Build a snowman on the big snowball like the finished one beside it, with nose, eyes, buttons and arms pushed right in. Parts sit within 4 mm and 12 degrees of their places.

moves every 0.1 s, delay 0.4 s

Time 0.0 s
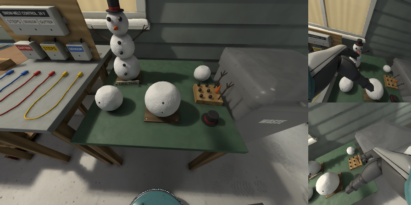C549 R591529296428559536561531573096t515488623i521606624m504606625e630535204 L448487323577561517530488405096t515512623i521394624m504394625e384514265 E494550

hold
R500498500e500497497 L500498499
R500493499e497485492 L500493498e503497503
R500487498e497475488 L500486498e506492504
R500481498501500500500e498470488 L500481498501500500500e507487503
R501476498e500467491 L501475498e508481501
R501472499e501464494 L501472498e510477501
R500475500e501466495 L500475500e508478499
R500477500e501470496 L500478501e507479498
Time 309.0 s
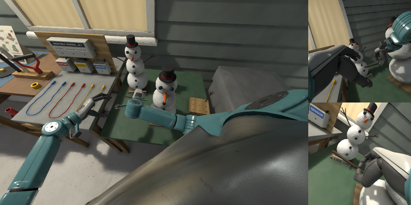C554 R473629353487592537522466591000t518536606i519553608m506544563e545606296 L437616329564564541487562423085t515503625i521403625m504404625e407596221 E467554

R511447505511494504500e514491518
R513448508512494504500e517489519
R516450512511493504500e520488519
R518451515511493504500e524485520
R521454518511493503500e529483520
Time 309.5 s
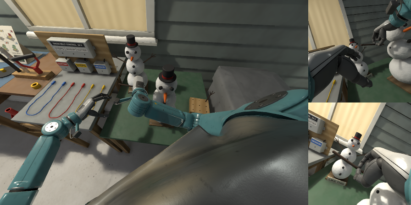C554 R476600352475580554517449584000t518536606i519553608m506544563e550605299 L437616329564565541487562423085t515503625i521403625m504404625e407596221 E467554

R524457521512494503500e534481518
R528460523512495503500e539479514
R532464525512497503500e544476509
R537470525512498503500e551474502
R542476524513498502500e556471493
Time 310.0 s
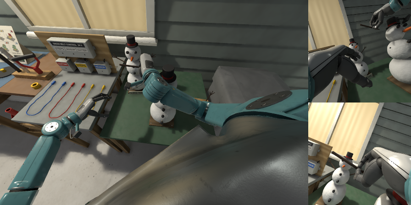C554 R484573360462566565511433574000t518536606i519553608m506545563e562598309 L437616329564564541487562423085t515503625i521403625m504404625e407596221 E467554

R547483521512499500500e559468484
R550490517511500497500
R551499511510501493500
R549506506509503489500
R544513502508505486500
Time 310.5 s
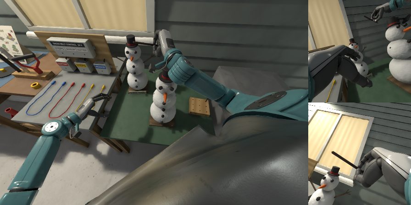C554 R502554373455548575510419558000t518536606i519553608m506545563e587584312 L437616329564565541487562423085t515503625i521403625m504404625e407596221 E467554

R538518499507507485500
R533522496506508484500
R529523494506508484500
R525524491505508484500e506505471
R522524489505508484500e505503473
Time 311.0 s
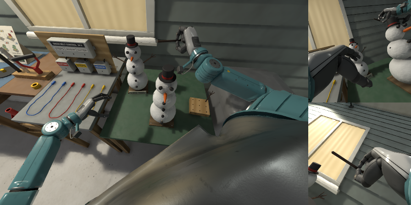C554 R526553378461540583500410544000t518536606i519553608m506545563e610572296 L437616329564564541487562423085t515503625i521403625m504404625e407596221 E467554

R519525487505508483500
R518526485505507483500
R516527481506506484500e497510466
R514529478509505485500e493512462
R512530474512503487500e492510461
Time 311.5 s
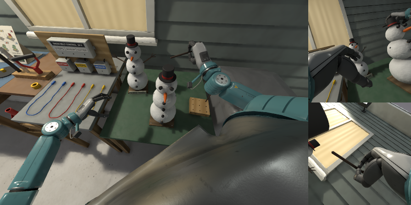C554 R542565375485539591478409535000t518536606i519553608m506545563e614575279 L437616329564565541487562423085t515503625i521403625m504404625e407596221 E467554

R510531471513500489500e496501469
R507529468515497492500e503492483
R505527467516495494500
R503524467516493496500
R500522469516492497500e503498509
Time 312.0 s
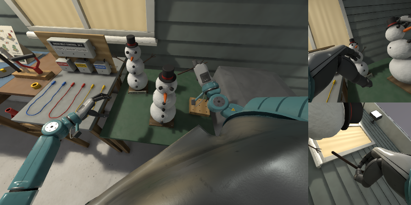C554 R553580364506525597454415525000t518536606i519553608m506545563e612580260 L437616329564565541487562423085t515503625i521403625m504404625e407596221 E467554

R494519478512493498500e499505511
R489515489507496499500e494511509
R491509496504499500500
R496504499
R499501501
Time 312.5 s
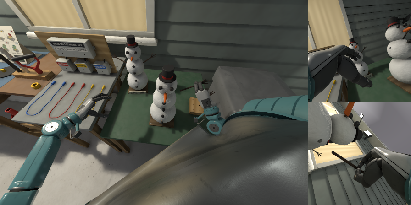C554 R555593347499498600444417497000t518536606i519553608m506545563e614577256 L437616329564564541487562423085t515503625i521403625m504404625e407596221 E467554

R499500501
hold
hold
hold
R498500501499499501500
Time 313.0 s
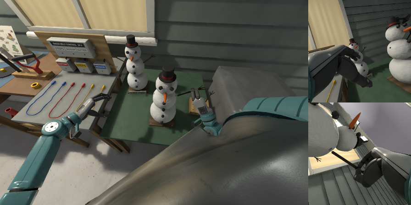C554 R551598344495490599444418489000t518536606i519553608m506545563e612581259 L437616329564565541487562423085t515503625i521403625m504404625e407596221 E467554

R495501501498499502500
R494502501499499502500
R495503501
R495504501
R494505501
R492506501
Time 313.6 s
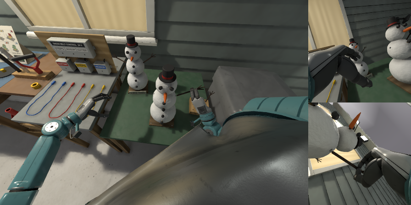C554 R550598344494492599445417490000t518536606i519553608m506545563e611581259 L437616329564565541487562423085t515503625i521403625m504404625e407596221 E467554

R490507501
R490507501
R491507501
R493507502499499503500
R495507502500499505500
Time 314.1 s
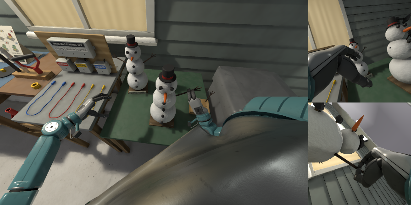C554 R547600344494492599446416490000t518536606i519553608m506545563e609584260 L437616329564565541487562423085t515503625i521403625m504404625e407596221 E467554

R498505501
Rt500503499i500497498
Rt500501499i500499499
Rt500499500i500501500
Rt500498500i500501500
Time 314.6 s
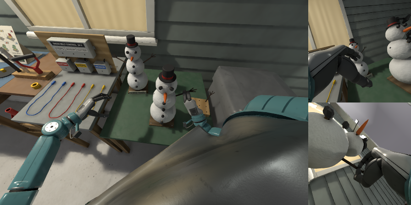C554 R543604345494491599449414489000t518536606i519553608m506545563e605589261 L437616329564565541487562423085t515503625i521403625m504404625e407596221 E467554

Rt501498500i500502500
Rt501497500i500504500m500500501
Rt500492502i499511500m500499505
Rt500493500i499511499m500500506
Rt500497500m500500506
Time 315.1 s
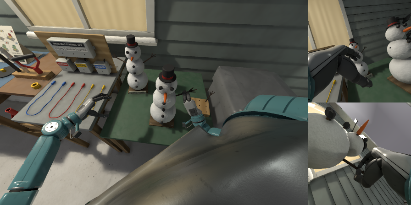C554 R542605345493491599450414489000t517535606i519554608m506545563e604590261 L437616329564565541487562423085t515503625i521403625m504404625e407596221 E467554

Ri499503500m500500506
Rm500499505
hold
hold
Rt500501499i500499499m500500501
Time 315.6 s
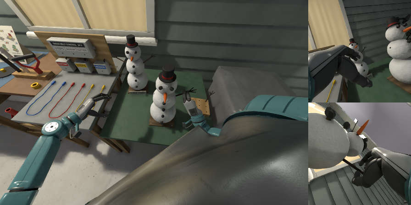C554 R542605345494491599450414489013t517527607i518565608m506545569e604590261 L437616329564565541487562423085t515503625i521403625m504404625e407596221 E467554

R500500501t500504499i501496499m500500499
Rt500505500i501495500m500500501
hold
Ri500495500
Ri500495500
Rt500502500i500495500
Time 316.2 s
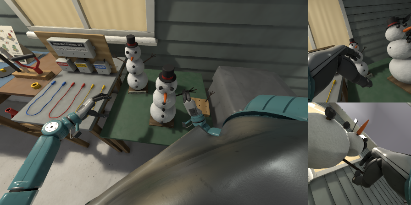C554 R542605346494491599450414489009t518530606i518564607m506544573e604590261 L437616329564565541487562423085t515503625i521403625m504404625e407596221 E467554

Rt500502500i501495500
Rt500503500i501495500
Rt500503500i501495500
Rt500503500
Rt500500498i500498498m500500499
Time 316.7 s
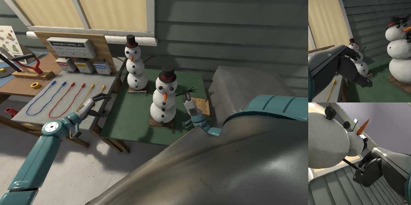C554 R542605346494491599450414489001t518534607i518557608m506544574e604590262 L437616329564565541487562423085t515503625i521403625m504404625e407596221 E467554

Rt500503497i500496497m500500497
hold
R500501500503498500500t501505498i501496498m500500497
R500501500505496500500m500500497
R500500500507495499500m500500497
R500500500508495499500i501495497m500500497
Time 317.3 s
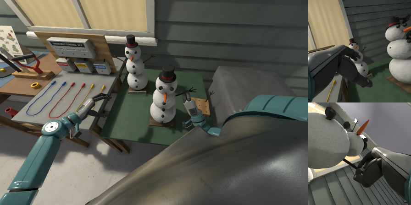C554 R542605346494491599450414489000t518535606i519553608m506544573e604590261 L437616329564565541487562423085t515503625i521403625m504404625e407596221 E467554

R501501500508495500500
R501501500507495500500m500500497
R500500500507496499500
R500500501506496499500m500500497
R500500501504498500500
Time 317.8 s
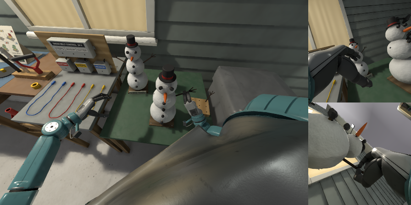C554 R542604345487482597450416478000t518535606i519554608m507544569e604590266 L437616329564565541487562423085t515503625i521403625m504404625e407596221 E467554

R500500500t500503499i500496498m500500498
Rt500501499i500499499m500500501
Rt500499500i500501500
Ri500502500
Rt500497500i500502500
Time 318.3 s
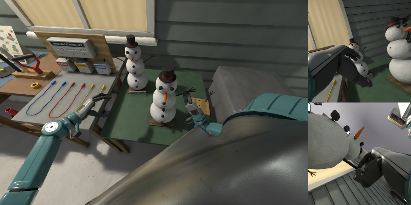C554 R542604345480471594452420465000t518535606i519553608m507544565e603591270 L437616329564565541487562423085t515503625i521403625m504404625e407596221 E467554

Rt500497500i500503500
Rt500494501i499507500m500500502
Rt500493500i499510499m500500505
Rt500496500m500500506
Rt500499500m500500505
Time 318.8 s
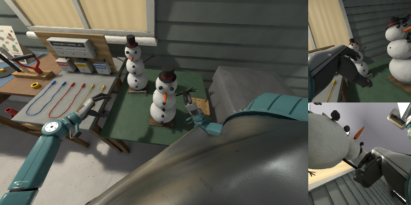C554 R542604345480471594452420465000t518534606i519555608m507544566e603591270 L437616329564565541487562423085t515503625i521403625m504404625e407596221 E467554

Rm500500504
hold
hold
R502504489
R505507479
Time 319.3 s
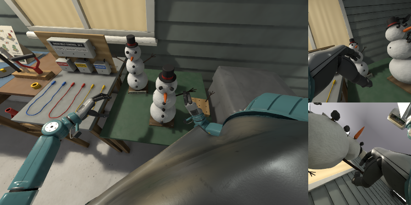C554 R542604345480471594452420465012t518527606i518565607m507544571e603591270 L437616329564565541487562423085t515503625i521403625m504404625e407596221 E467554

R509511475498503498500
R512514478497507496500e502498477
R514518487495511494500
R516519496493514493500
R517518503492515492500
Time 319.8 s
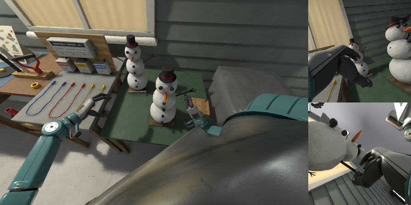C554 R544606340481471594452420465012t518528607i518566607m507544574e603591268 L437616329564565541487562423085t515503625i521403625m504404625e407596221 E467554

R518518508492515492500
R518518511491515492500
R518518514491515492500
R517517515491515492500
R518517516491515491500
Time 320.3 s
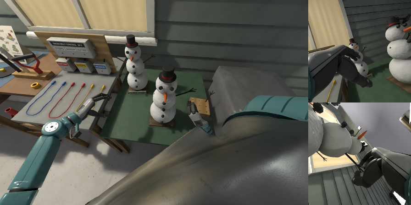C554 R553616336500484599436424487012t518528607i518566607m507544574e604589257 L437616329564565541487562423085t515503625i521403625m504404625e407596221 E467554

R518517517491514491500e491506491
R518517519491514492500
R518517519491515492500
R519517519491515491500
R519516519491514491500
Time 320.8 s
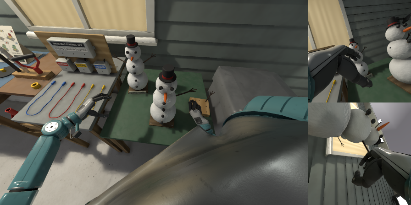C554 R563626344525497597426435518012t518528607i518566607m507544574e602591253 L437616329564565541487562423085t515503625i521403625m504404625e407596221 E467554

R518515519490514491500
R518515519490514491500
R519515519490514491500
R519515520490513491500
R519514519490513491500
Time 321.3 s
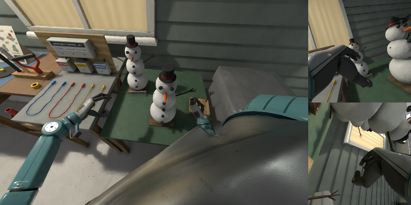C554 R574635354550506586425453547012t518528607i518566607m507544574e595596251 L437616329564565541487562423085t515503625i521403625m504404625e407596221 E467554

R520514518490513491500e474515508
R520514518490513491500
R520513517489512491500
R521512517489511491500e486508520
R522509516492509493500e497503522
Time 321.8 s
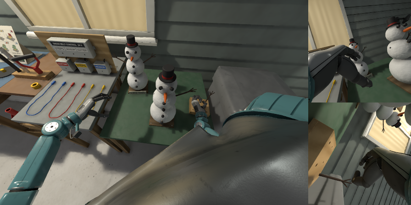C554 R585643363571509570434476571012t518528607i518566607m507544574e586603254 L437616329564565541487562423085t515503625i521403625m504404625e407596221 E467554

R522505515496505495500e502501520
R515503509498502498500e502500512
R507501504
hold
hold
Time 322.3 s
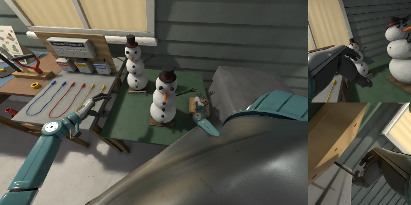C554 R596649371584508554446497584012t518528607i518566607m507544574e577608263 L437616329564565541487562423085t515503625i521403625m504404625e407596221 E467554

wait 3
R504501502500500499500
R509501504
R510500506t500503499i500498499
R508500505t500502500i500498500
R506501504t500502499i500499500
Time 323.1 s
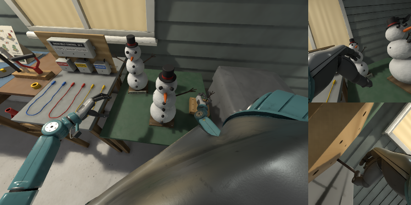C554 R600650374585508552447499585012t518528607i518566607m507544574e577608266 L437616329564565541487562423085t515503625i521403625m504404625e407596221 E467554

R505501504t500503499i500497499m500500497
R504500503t500499500i500499500m499500500
Rt500499501i500500501m500500501
Rm500500502
Rt500502501i500498501
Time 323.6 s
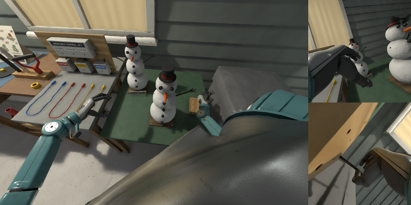C554 R604650376585507552447500585009t518530606i518564607m507544574e580607269 L437616329564565541487562423085t515503625i521403625m504404625e407596221 E467554

Rt500505500i500495500
hold
Ri501495500
Rt500502500i501495500
Ri501495500
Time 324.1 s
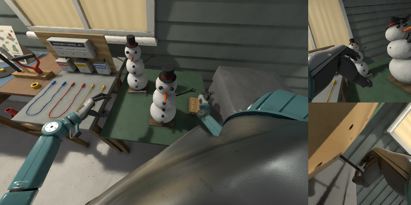C554 R605650377585507552447500585007t518531607i518563608m506544574e580606270 L437616329564565541487562423085t515503625i521403625m504404625e407596221 E467554

Rt500502500i500495500
Rt500502500i500495500
Rt500499499i500499499
Rt501501498i501498498m500500499
Rt501504497i501496497m500500497
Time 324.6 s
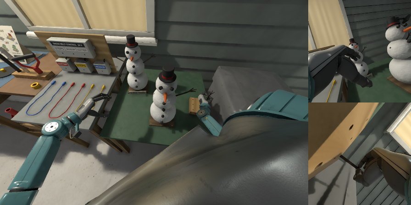C554 R605650377585507552447500585000t518536607i519555608m506544574e580606270 L437616329564565541487562423085t515503625i521403625m504404625e407596221 E467554

hold
R500499500t500505498m500500497
R500491500m500500497
R500483500m500500497
R500478499501500499500m500500497
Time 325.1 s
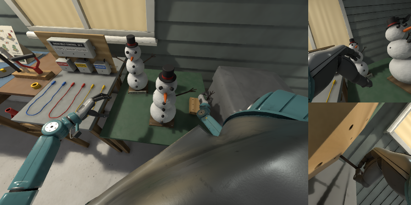C554 R605650377585507552447500585000t518535606i519554608m506544572e580606270 L437616329564565541487562423085t515503625i521403625m504404625e407596221 E467554

R500479499
R500486500m500500497
R500493501
hold
Rm500500497
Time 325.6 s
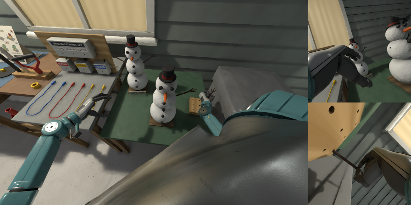C554 R605643376585506552448500585000t518535606i519554608m507544568e580606266 L437616329564565541487562423085t515503625i521403625m504404625e407596221 E467554

hold
hold
Rm500501499
hold
hold
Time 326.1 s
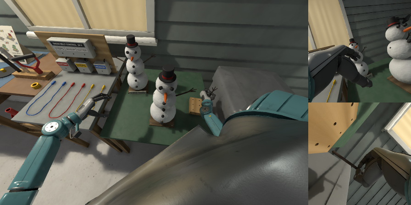C554 R605640377585506552448499585000t518535606i519554608m507544564e580607265 L437616329564565541487562423085t515503625i521403625m504404625e407596221 E467554

R499489499
R497476498499500500500
R493463496499500499500e493502484
R489455494500500498500e501498485
R485450492501500498500e509495486
R483449490502501498500e512494489
R480450489503501498500e510495492
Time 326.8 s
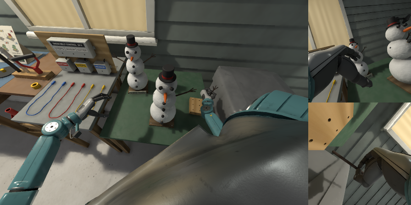C554 R605636376585506552448500585000t518535606i519554608m507545563e578607262 L437616329564565541487562423085t515503625i521403625m504404625e407596221 E467554

R477451489504501498500e507496496
R475451490504501498500e502499501
R472452492504501497500e498502507
R469454494503502497500
R466457495503502497500
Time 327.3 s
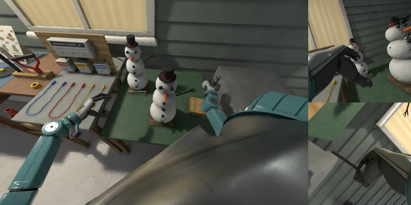C554 R597610372585503552448500585000t518535606i519554608m507545563e582605256 L437616329564565541487562423085t515503625i521403626m504404625e407596221 E467554

R463459496503502496500
R461460497503503495500
R460461498503502496500
R458463499502501497500
R457465499501500497500e466503536
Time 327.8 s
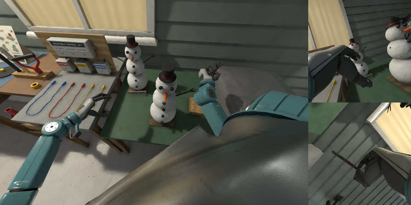C554 R581585367587496550450497587000t518535606i519554608m507545563e580606261 L437616329564565541487562423085t515503625i521403625m504404625e407596221 E467554

R455466498501499497500e468499537
R454469496500497497500e468496535
R452473495499496497500e471493536
R450479494498494497500e472491531
R448484494497493496500e475488529
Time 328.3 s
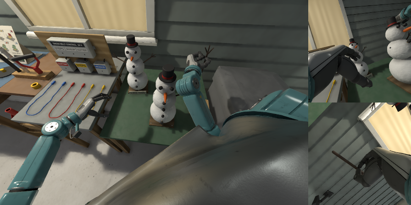C554 R559564366587488547452497588000t517535606i519554608m507545563e564610278 L437616329564565541487562423085t515503625i521403625m504404625e407596221 E467554

R446490494496493495500e478487528
R446496495497494493500e479486525
R446504497497495492500e480487522
R446510498497497492500e477489513
R448518499497499490500e474494502
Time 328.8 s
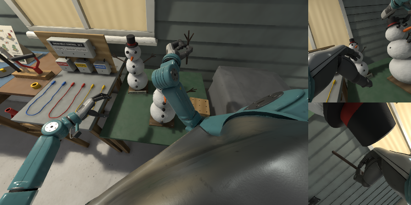C554 R533551364582485555445502583000t517535606i519554608m507545563e548607295 L437616329564565541487562423085t515503625i521403625m504404625e407596221 E467554

R451524498497500488500e475497494
R454532496496501487500e478499491
R459537495496502485500
R464542494497503483500
R469546492497504483500
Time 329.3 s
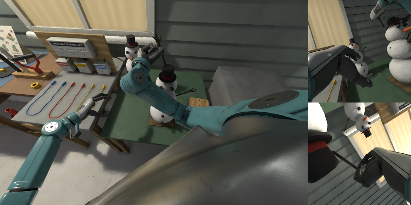C554 R506552362576478561440514579000t517535606i519554608m507545563e536601304 L437616329564565541487562423085t515503625i521403625m504404625e407596221 E467554

R475548490497504483500
R481547489497503482500
R487544490497503482500e494500496
R493540491497503484500e497499501
R503531494498502489500e503502498
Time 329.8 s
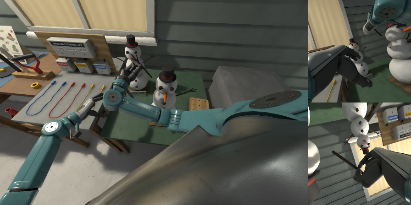C554 R484571359570461559451533580000t517535606i519554608m507545563e525601298 L437616329564565541487562423085t515503625i521403625m504404625e407596221 E467554

R510522496498500494500e509507492
R509512498499500498500e509506493
R505505499
hold
hold
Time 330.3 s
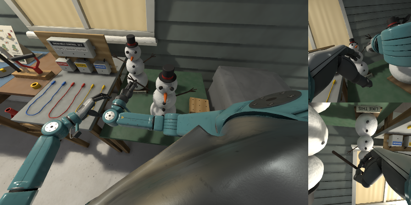C554 R476594354558442557470550581000t517535606i519554608m507545563e522601295 L437616329564565541487562423085t515503625i521403625m504404625e407596221 E467554

hold
hold
hold
R501501500498498500500
R503502499497496500500
R505503498498496500500
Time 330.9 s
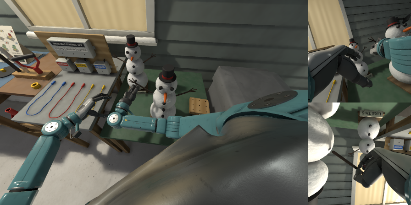C554 R479597353557442558470551581000t517535606i519554608m507545563e524603293 L437616329564565541487562423085t515503625i521403625m504404625e407596221 E467554

R505504499
R505505499
R506504499
R508505499
R510507499
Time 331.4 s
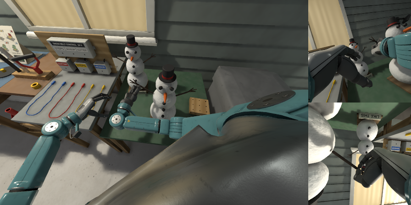C554 R480598353554443562467553578000t517535606i519554608m507545563e528604293 L437616329564565541487562423085t515503625i521403625m504404625e407596221 E467554

R511508499
R510508498
R509508499499500498500
R507508499499500496500
R504505499500500496500
